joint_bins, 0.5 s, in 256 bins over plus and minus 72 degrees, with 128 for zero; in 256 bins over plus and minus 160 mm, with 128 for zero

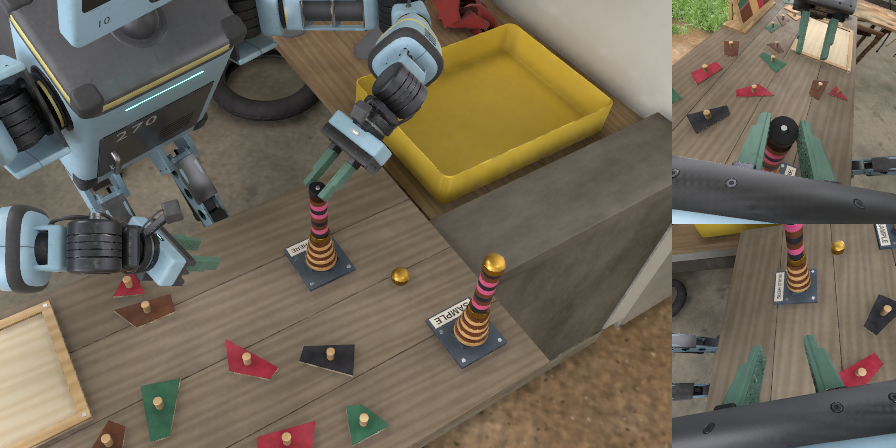R joints 143 56 -105 108 -45 57 -50, 487 -148 187, 0 70 -71, 100 0 0, 41. L joints 129 45 -89 98 139 -52 129, 531 63 227, -1 -86 -52, -100 2 0, 28. Torso joints 355. Base. Camera 1081 -412 1033, -46 43 -78, 67 74 1

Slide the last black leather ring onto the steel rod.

128 128 128 128 128 128 128 96 132 126 125 127 124 124 132 45 128 128 128 128
